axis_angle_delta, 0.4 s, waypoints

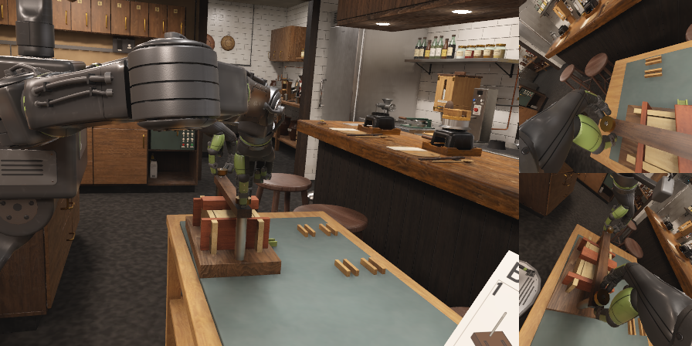R 411 -123 176, -1 0 -100, 28 96 0, 35, tips 15 22 124, 23 72 126, 6 71 125, -10 41 64, -22 39 58. L 419 130 176, -1 0 -100, -79 -62 1, 35, tips 15 -22 124, 24 -71 125, 7 -72 126, -10 -40 66, -22 -40 59. Base. Camera 179 -949 422, 29 93 -22, 96 -29 7

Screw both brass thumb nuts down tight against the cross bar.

right position: 0.0 0.0 -0.1; rotation: 0.00 0.00 1.00 38.9; gripper: 3.5; thumb: 0.0 0.0 0.0; index: 0.0 0.0 0.0; middle: 0.0 0.0 0.0; ring: 0.0 -0.1 0.2; little: 0.1 0.0 0.1
left position: 0.1 0.1 0.0; rotation: 0.00 0.00 1.00 38.6; gripper: 3.5; thumb: 0.0 0.0 0.0; index: 0.0 0.1 0.0; middle: 0.0 0.0 0.0; ring: 0.0 0.0 0.0; little: 0.0 0.1 0.1
base: 0.0 0.0 0.0
